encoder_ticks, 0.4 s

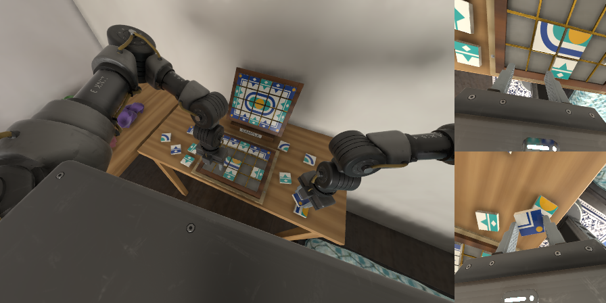R joints 92 26 -117 133 -69 -17 69, 356 -192 844, 0 0 -100, -82 -58 0, 47. L joints 92 23 -115 128 -69 -13 5, 379 173 846, 0 0 -100, -12 -99 0, 58. Torso joints 725. Base. Camera 117 23 1415, 50 17 -85, 33 -95 0
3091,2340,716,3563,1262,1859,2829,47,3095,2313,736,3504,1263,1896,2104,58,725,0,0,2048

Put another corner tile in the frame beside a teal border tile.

3087,2122,761,3439,1258,1927,2581,41,3108,2491,689,3520,1291,1878,1918,58,726,0,0,2048
